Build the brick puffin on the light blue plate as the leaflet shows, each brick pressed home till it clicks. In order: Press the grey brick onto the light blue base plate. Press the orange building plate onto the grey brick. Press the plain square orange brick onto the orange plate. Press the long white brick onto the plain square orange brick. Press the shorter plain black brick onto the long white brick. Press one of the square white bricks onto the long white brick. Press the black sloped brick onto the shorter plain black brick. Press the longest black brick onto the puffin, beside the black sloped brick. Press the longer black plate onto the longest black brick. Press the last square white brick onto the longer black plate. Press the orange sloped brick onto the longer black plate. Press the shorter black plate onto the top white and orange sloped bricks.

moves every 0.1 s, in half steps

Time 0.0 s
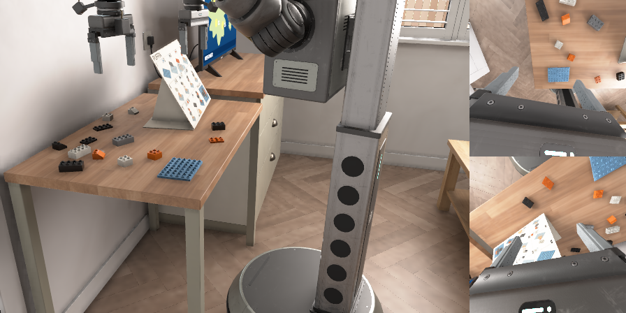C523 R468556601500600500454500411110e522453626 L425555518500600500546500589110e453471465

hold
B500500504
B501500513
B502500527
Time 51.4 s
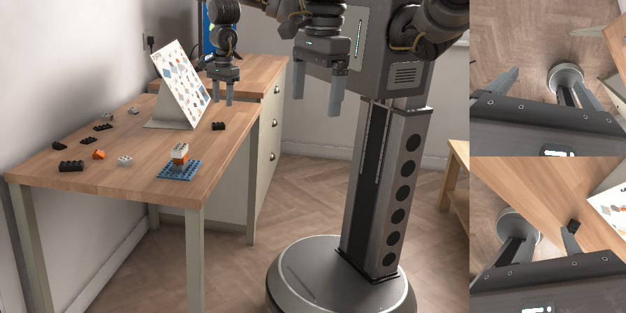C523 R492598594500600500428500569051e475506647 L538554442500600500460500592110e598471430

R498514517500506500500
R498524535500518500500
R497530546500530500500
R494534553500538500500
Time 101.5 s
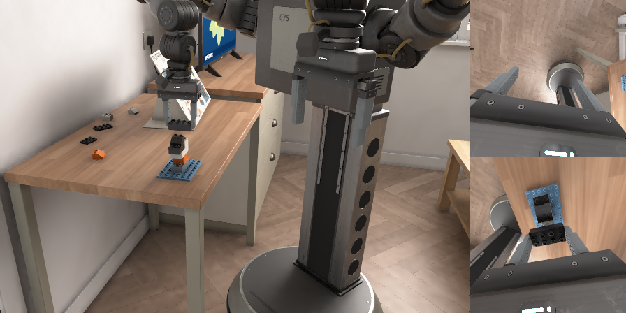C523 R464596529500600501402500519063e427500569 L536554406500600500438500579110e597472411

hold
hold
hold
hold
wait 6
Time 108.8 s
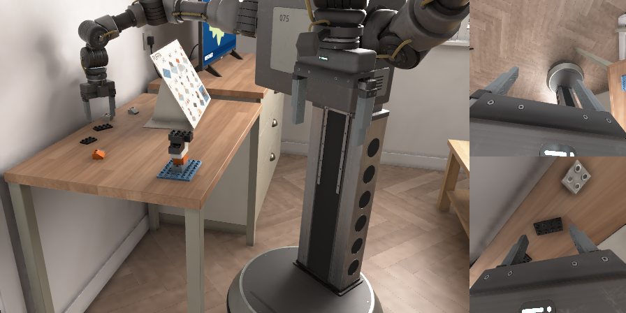C523 R382619610500600500571500570082e432524635 L536554406500600500438500579110e597472411

R502528502
R500532500e498522498 Le500500498
R502532500
R500524500500500500495
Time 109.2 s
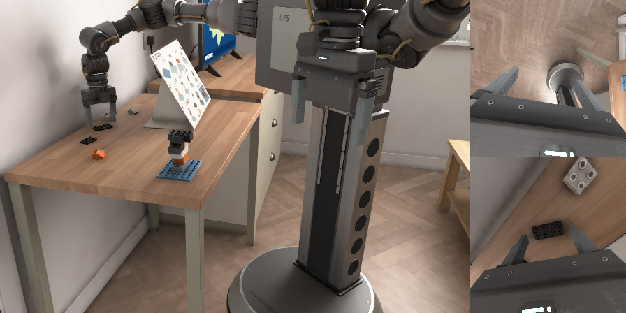C523 R382625610500600500571500570082e431528634 L536554406500600500438500579110e597472411

R500518500
R500512500
R500508500
R500504500
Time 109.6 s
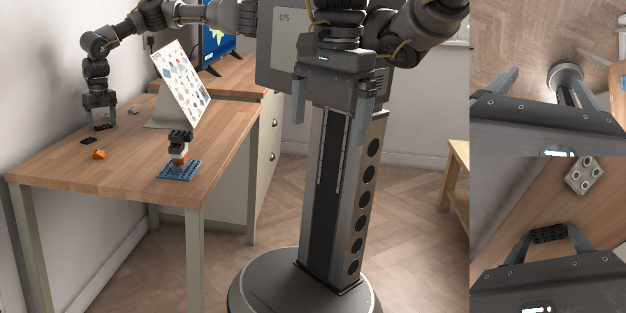C523 R382627610500600500571500570077e431529633 L536554406500600500438500579110e597472411

hold
hold
R500500500500500500460
R500500500500500500460
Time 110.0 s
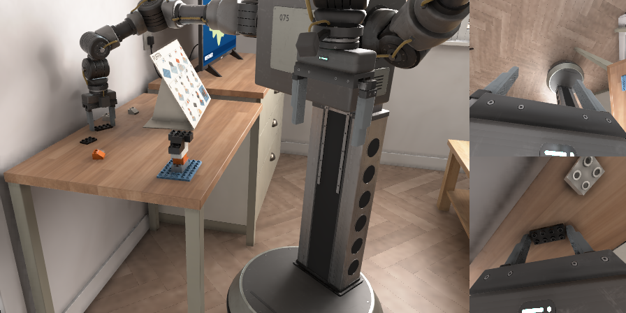C523 R382628610500600500571500570065e431529633 L536554406500600500438500579110e597472411

R500500500500500500460
R502500500500500500490
R502500500500500500490
R500502500500500500490
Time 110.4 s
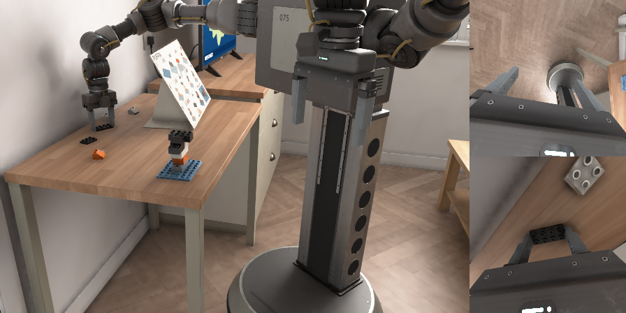C523 R382628610500600500571500570063e431529633 L536554406500600500438500579110e597472411

hold
hold
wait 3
R500492500
R500480502
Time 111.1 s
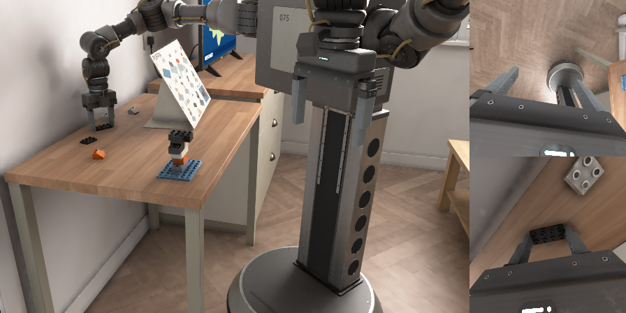C523 R382627610500600500571500570063e431529633 L536554406500600500438500579110e597472411

R500456500
R504438498
R514436484500498500500
R531448471500496500500
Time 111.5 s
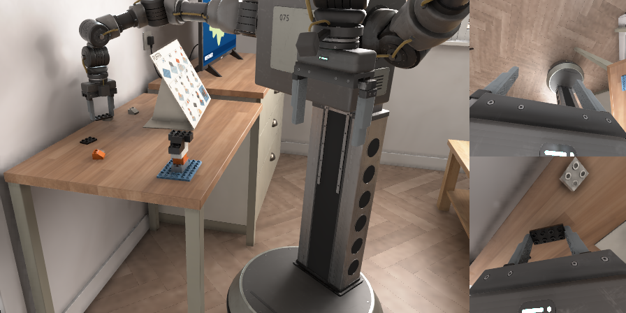C523 R383618610500600500571500571063e432525636 L536554406500600500438500579110e597472411

R549456449500492500500
R564460434500488500500
R574460424500484500500
R580464420500482498500e498480494
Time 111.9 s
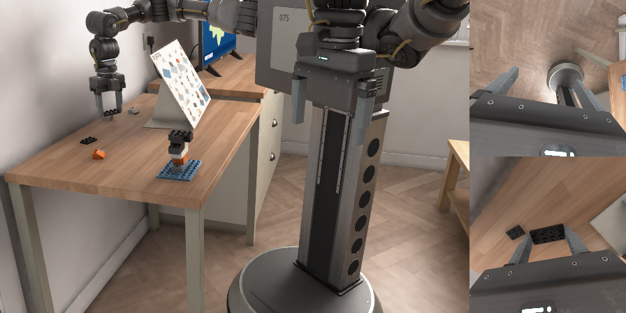C523 R396608596499600500564501576063e434523640 L536554406500600500438500579110e597472411

R582464418500482498500e492474484
R582466418500480498500e489468476
R582468418500480498500e485470470
R584472416498480498500e481466453
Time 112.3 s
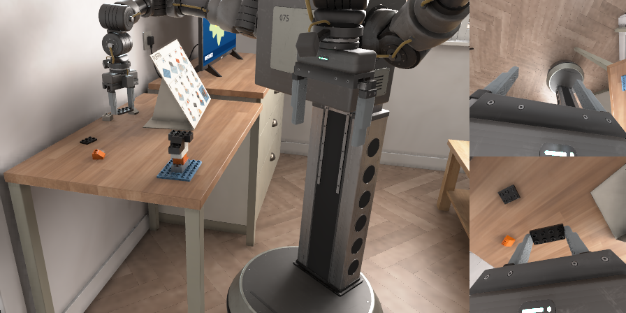C523 R409603583499600500555500583063e433518636 L536554406500600500438500579110e597472411

R586476414500480498500e477458445
R586482416500480498500e476462433
R584484416500480498500e474468425
R586484414500480498500e474468413
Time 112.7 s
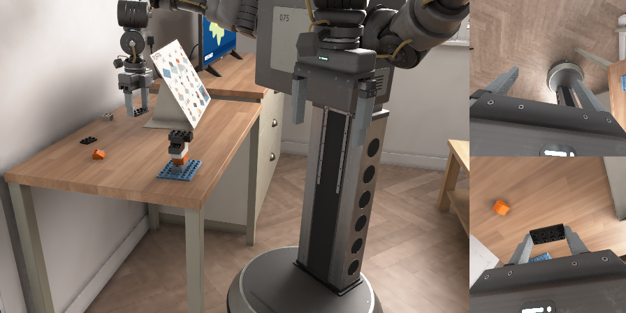C523 R428598565499600500543500591063e428511624 L536554406500600500438500579110e597472411

R586484414500480498500
R586486414500480498500
R584486414498482498500
R584488414498482498500
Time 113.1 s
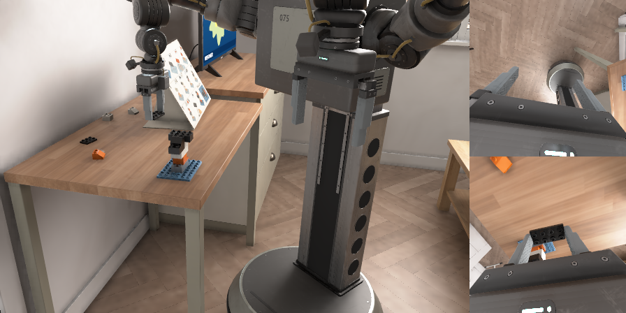C523 R444596548500600500531500595063e424505604 L536554406500600500438500579110e597472411

R584488416500480498500e499472374
R582490418500482498500e507472372
R576494426500486500500
R564500440500492500500
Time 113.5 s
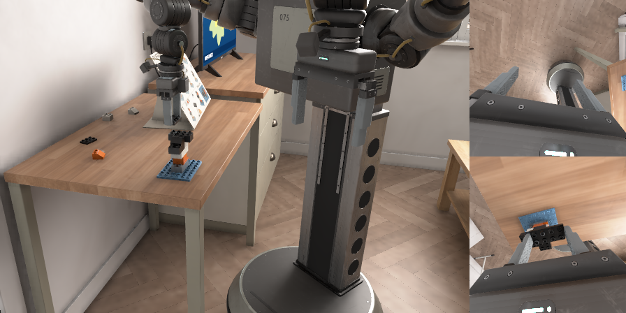C523 R459594533500600501520499598063e425500579 L536554406500600500438500579110e597472411

R543510459
R523516475498498498500
R508516490
R502512498
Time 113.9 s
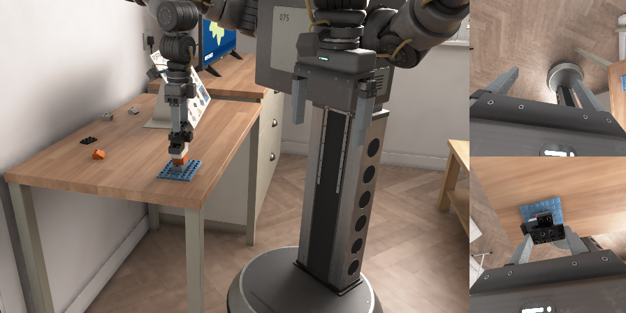C523 R464597529501600500519500598063e426502570 L536554406500600500438500579110e597472411

hold
R500502500
hold
hold
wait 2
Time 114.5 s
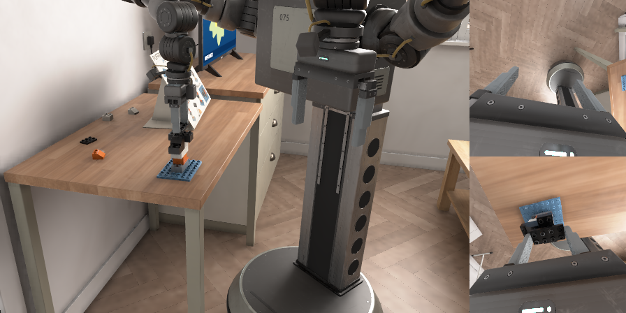C523 R464597529501600500519500598063e426503569 L536554406500600500438500579110e597472411

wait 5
R500504500
R500508500
R500510500
R500510500
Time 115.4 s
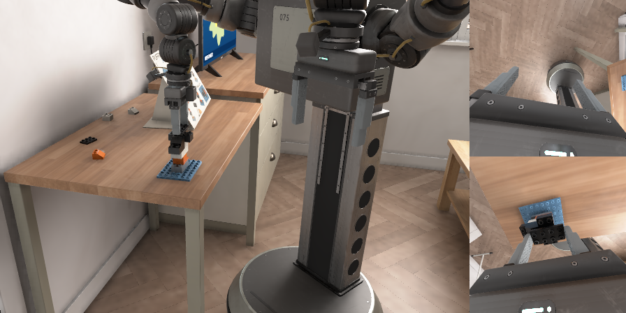C523 R464599529501600500519500598063e426504569 L536554406500600500438500579110e597472411

R500508500
R500506500
R500506500
R500508500
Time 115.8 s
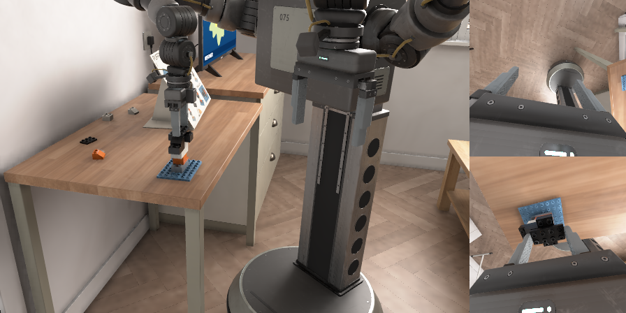C523 R464600529501600500519500598063e425505569 L537554406500600500438500579110e597472411

R500510500
R500514500
R500518498
R500520498
R500518498
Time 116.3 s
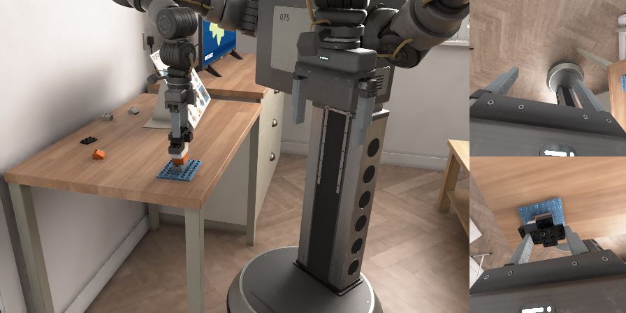C523 R464601529500600500519500598063e425506568 L537554406500600500438500579110e597472411

hold
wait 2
R500512498
R500506500
R500504500
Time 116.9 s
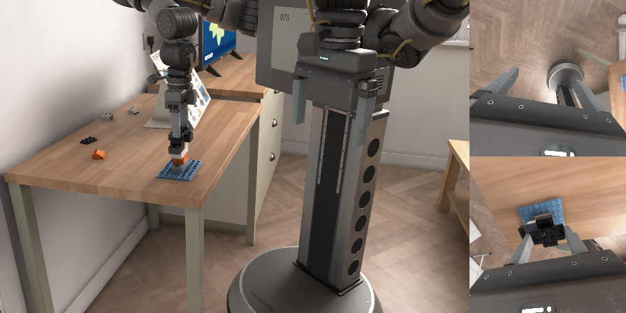C523 R464601529500600500519500598063e425506568 L537554406500600500438500579110e597472411

R500502500
hold
hold
R500502500500500500515
hold
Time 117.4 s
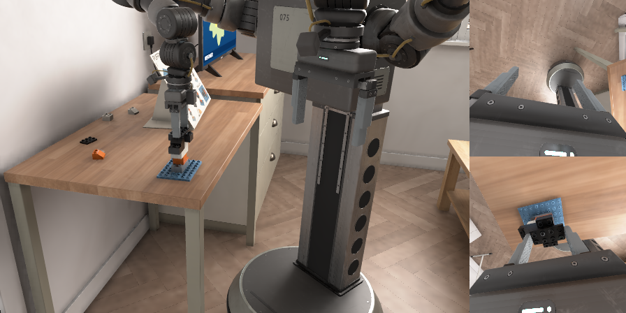C523 R464601529500600500519500598064e425506568 L537554406500600500438500579110e597472411

hold
hold
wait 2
R500494500
R500484500
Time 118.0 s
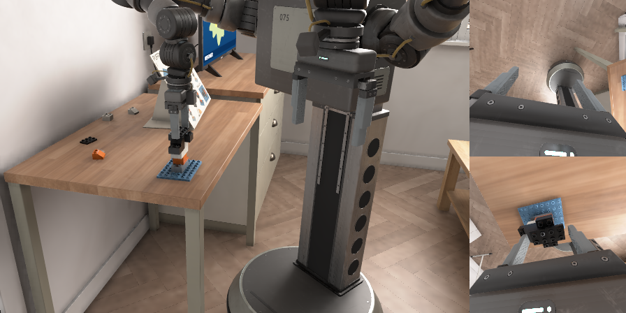C523 R464601529500600500519500598078e425506568 L536554406500600500438500579110e597472411

R498472504500500500472
R492464510
R475466525500506498500e499470554
R455480543500516498500
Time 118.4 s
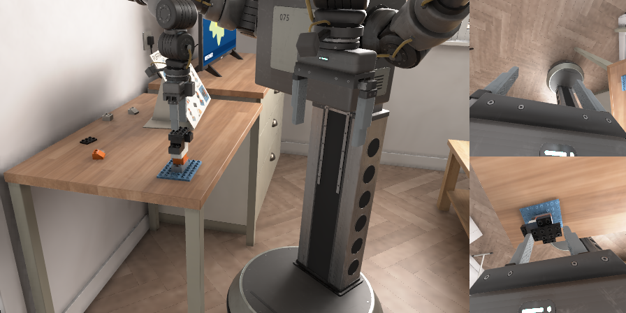C523 R462595530501600500520500598053e426501573 L537554406500600500438500579110e597472411

R434492562500534498500
R422500572500554498500
R414506578498570498500
R416508578498576500500e505518622
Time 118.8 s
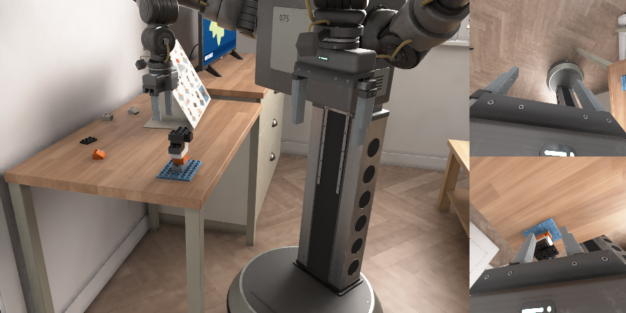C523 R448594543502600499549500587050e424503596 L536554406500600500438500579110e597472411

R416508576500578500500e509520616
R418508574500578500500e515522602
R416510574500578500500
R412512576500580500500
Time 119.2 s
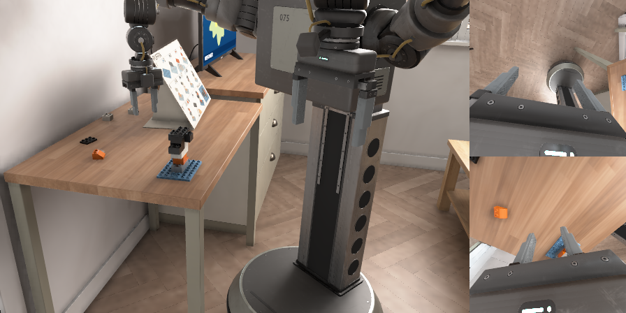C523 R432596558502600497586500550050e426508617 L537555406500600500438500579110e597472411

R414512574500578500500
R414512574500578500500
R412512570498578502500
R410512568498578502500e519516545
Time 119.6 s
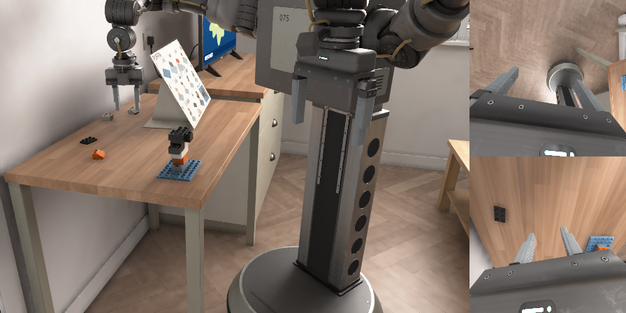C523 R415598572501600496600499500050e431513631 L536554406500600500438500579110e597472411

R410516568500578502500
R408518564500578502500
R414524568500578502500
R426528578500578502500
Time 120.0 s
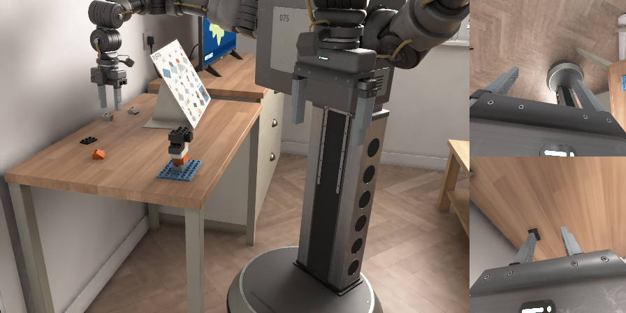C523 R397602585498600495586499449050e432517635 L536554406500600500438500579110e597472411

R444530590500578502500
R457530599500578502500
R467528605500578502500e523520539
R471528607502578500500e521514535
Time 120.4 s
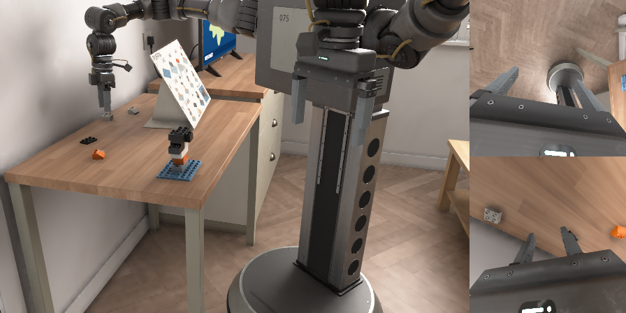C523 R388607603496600497549499413050e436521642 L536554406500600500438500579110e597472411

R473528605502578500500
R473528605502574502500
R475528601500564502500
R480528589500546502500
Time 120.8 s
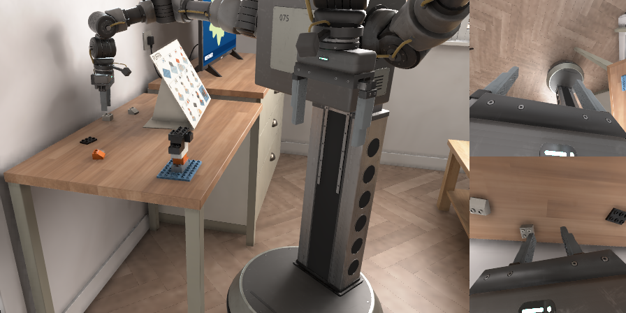C523 R383612621495600500507500400050e439525647 L536554406500600500438500579110e597472411

R484526568500528500500
R489522548502514500500
R491516528
R496512514
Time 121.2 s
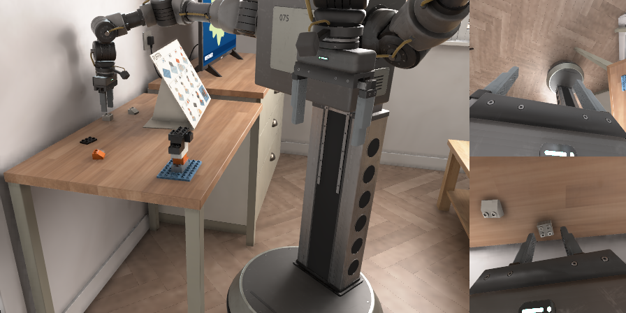C523 R380617634495600501489500401050e439526647 L536554406500600500438500579110e597472411

R500508506
hold
hold
hold
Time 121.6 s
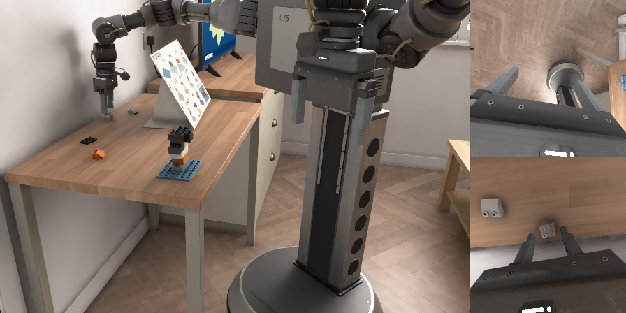C523 R380619635495600501489500401050e439527647 L536554406500600500438500579110e597472411

R498510500
R498520502
R500528502
R500530502500500500494
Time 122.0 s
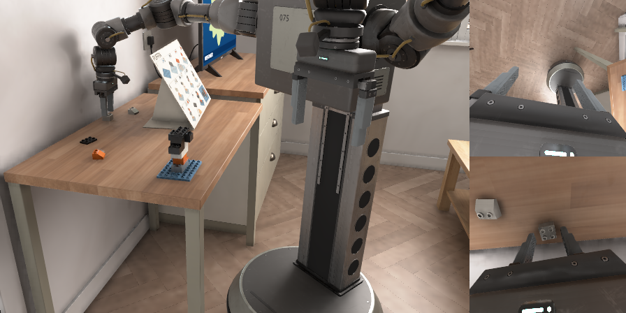C523 R380622635495600501489500401050e439528646 L536554406500600500438500579110e597472411

R500526502
R500518502
R500512500
hold
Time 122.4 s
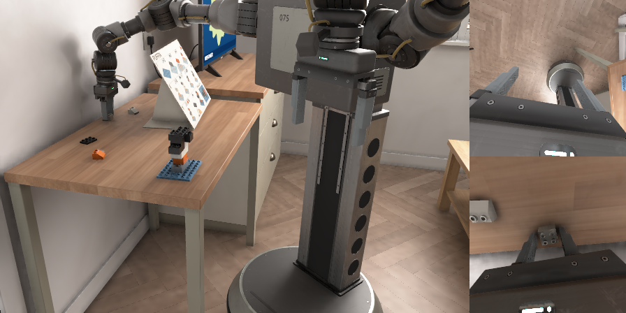C523 R380626636495600501489500401044e438529645 L536554406500600500438500579110e597472411

hold
R500500500
R500500500500500500460
R500500500500500500460
R500500500500500500460
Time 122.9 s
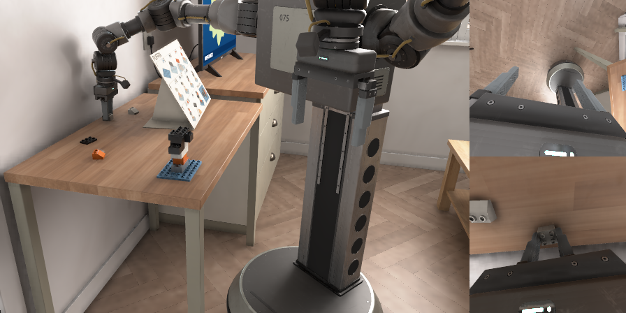C523 R380626636495600501489500401031e438529645 L536554406500600500438500579110e597472411

R502500500500500500469
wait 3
R500502500
hold
R500504500
hold
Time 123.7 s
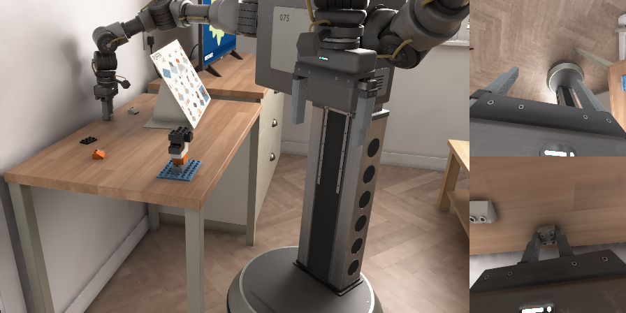C523 R380626636495600501489500401031e438529645 L537554406500600500438500579110e597472411

hold
R500492500
R500478500
R500454498
R502438490
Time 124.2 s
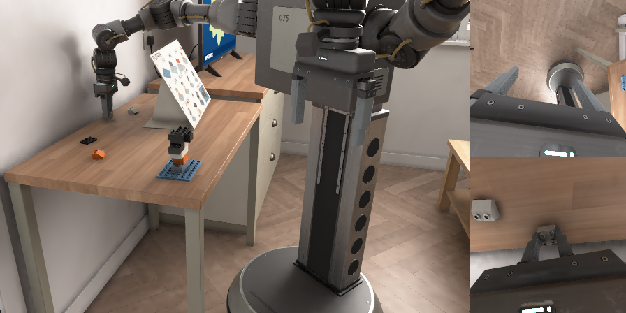C523 R380622635495600501489500401031e439528646 L536554406500600500438500579110e597472411

R507436468500492500500
R514448440500482500500
R518456412500462500500
R525458397500444500500
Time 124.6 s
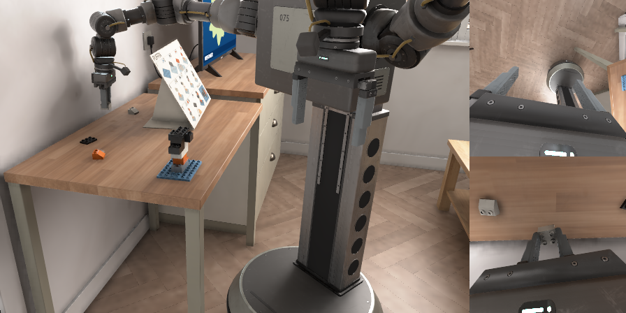C523 R382612626494600500501500400031e440525648 L536554406500600500438500579110e597472411

R529460389500428498500
R529462389500422498500
R531466389500420498500e479474467
R533466389498420500500e477474461
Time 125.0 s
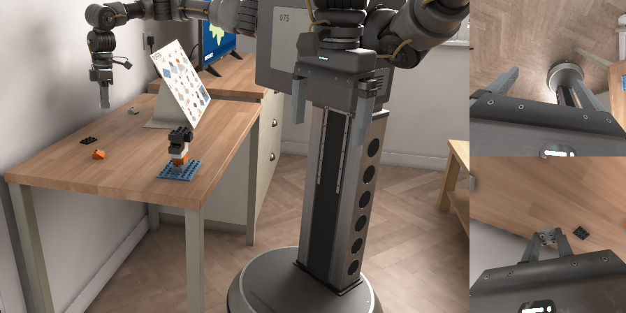C523 R388604604495600498549501413031e436522643 L536554406500600500438500579110e597472411

R539468393498420500500e479472461
R547468395500420500500e479466457
R561472402500420498500e481464457
R572476410500420498500e485470464
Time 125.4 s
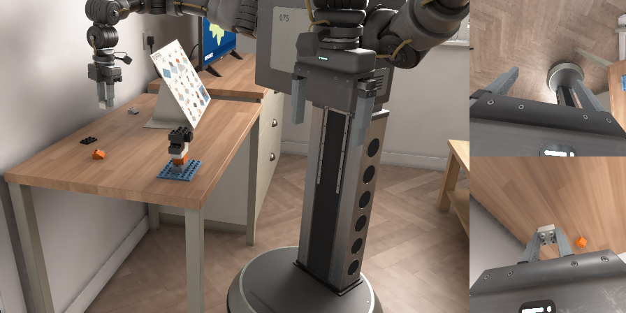C523 R397598584497600496587501450031e432515635 L536554406500600500438500579110e597472411

R584482420500420498500e489478472
R590486424498420500500e489482470
R594488427498420498500
R596488425500418498500
